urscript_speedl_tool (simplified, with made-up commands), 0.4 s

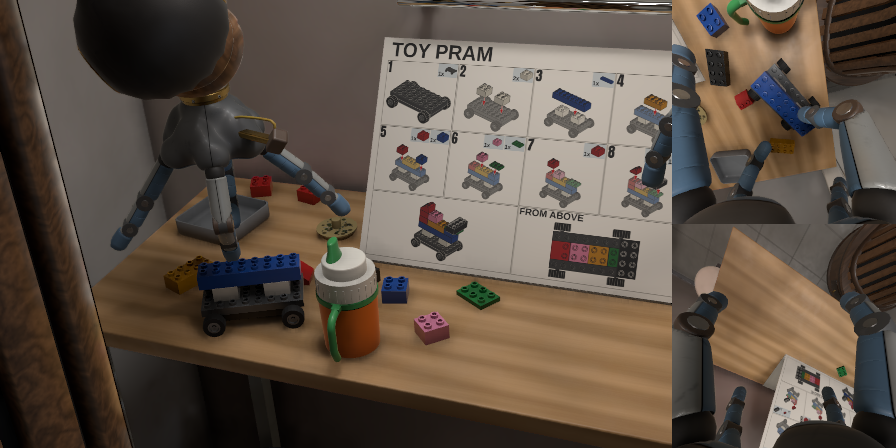R 365 495 880, 0 100 0, -78 0 62, 195, tips 0 -110 179, 109 0 179, 0 109 179, -109 0 179. L -193 605 1104, 2 100 -2, 9 -2 -100, 62, tips 0 40 178, 140 0 163, 0 -42 179, -137 0 165. Base. Camera 716, -5 48 88, 99 10 0

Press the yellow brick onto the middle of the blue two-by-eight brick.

right: speedl(in_tool([0.000, 0.000, 0.000, 0.00, 0.00, 0.00]), a=5)
right: rq_move(0)
right: set_thumb([0.000, 0.000, 0.000])
right: set_index([0.000, 0.000, 0.000])
right: set_middle([0.000, 0.000, 0.000])
right: set_ring([0.000, 0.000, 0.000])
left: speedl(in_tool([-0.062, -0.099, -0.009, 0.03, 0.00, -0.67]), a=5)
left: rq_move(174)
left: set_thumb([0.000, 0.003, 0.000])
left: set_index([0.005, 0.000, -0.006])
left: set_middle([0.000, 0.000, 0.000])
left: set_ring([-0.004, 0.000, -0.002])
set_base([0.000, 0.000, 0.000])
